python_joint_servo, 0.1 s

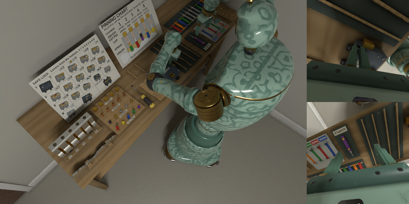R joints 119 69 -118 126 -116 97 -144, 370 -306 1048, 0 0 -100, 17 99 0, 83. L joints 66 0 -77 80 99 -118 -145, 425 -58 917, 0 0 -100, -98 -17 0, 7. Torso joints 378. Base. Camera 28 653 1950, 25 -37 -89, -78 -63 4
right.servo_j([2.075, 1.196, -2.052, 2.205, -2.022, 1.693, -2.515])
right.gripper.move(0.083)
left.servo_j([1.146, 0.002, -1.347, 1.403, 1.721, -2.067, -2.527])
left.gripper.move(0.007)
torso.move(0.378)
base.move(0.000, 0.000, 0.000)

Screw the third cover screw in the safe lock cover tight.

left.servo_j([1.144, 0.002, -1.346, 1.403, 1.721, -2.070, -2.570])
left.gripper.move(0.000)
